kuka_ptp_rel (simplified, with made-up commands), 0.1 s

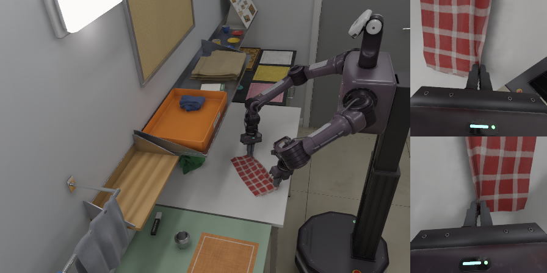R joints 65 17 -92 54 -58 -3 -5, 558 -65 20, 3 24 -97, 77 61 17, 6. L joints 70 41 -116 108 -47 -38 99, 386 143 20, 25 -2 -97, -74 -65 -18, 3. Torso joints 830. Base. Camera 258 1483 1324, 27 -76 -59, -96 -28 -8

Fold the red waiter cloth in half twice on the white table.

R: PTP_REL {A1 -0.50, A2 1.52, A3 0.26, A4 2.13, A5 1.21, A6 -0.73, A7 0.17}
R: GRIP(7.2)
L: PTP_REL {A1 0.26, A2 -0.93, A3 -0.81, A4 0.24, A5 -0.19, A6 -1.41, A7 1.44}
L: GRIP(1.0)
